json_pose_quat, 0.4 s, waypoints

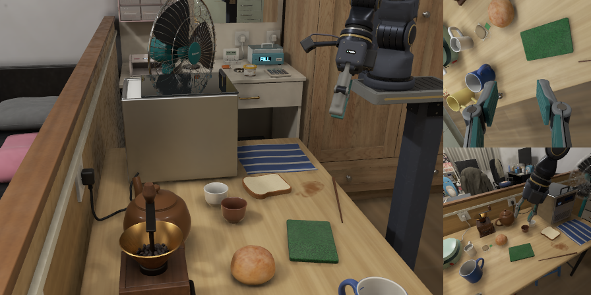R 390 313 295, 29 32 -90, -43 -80 -42, 45. Camera 761 1134 582, -15 -91 -39, -99 16 0
{"arm": {"position": [0.390, 0.313, 0.295], "rotation": [0.197, -0.942, 0.252, -0.104], "gripper": 0.045}}

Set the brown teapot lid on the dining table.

{"arm": {"position": [0.467, 0.303, 0.277], "rotation": [0.241, -0.832, 0.491, -0.091], "gripper": 0.046}}
